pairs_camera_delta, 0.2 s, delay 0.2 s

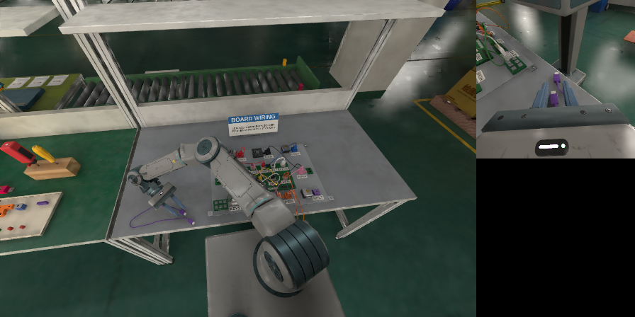R -249 223 778, 71 69 13, -55 66 -52, 27. Base. Camera 800, 0 -61 -79

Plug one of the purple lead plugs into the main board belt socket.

position x=+4 y=+4 z=+0 rotation rx=+0.1 ry=-0.1 rz=-0.1 | base forward=+0 left=+0 turn_left=+0.0
